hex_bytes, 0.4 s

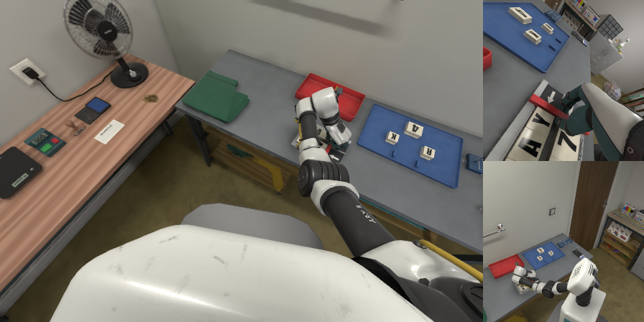R 373 648 402, 1 100 0, 81 -1 -58, 11, tips 16 34 124, 24 60 126, 7 60 125, -10 43 56, -22 42 51. Base. Head 10 62. Camera 683, -1 90 45, 100 1 0

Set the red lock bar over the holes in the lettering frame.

800800800800800800BC77FE7818028018687EF80285B7F580F7D78298087E7841800800800800800
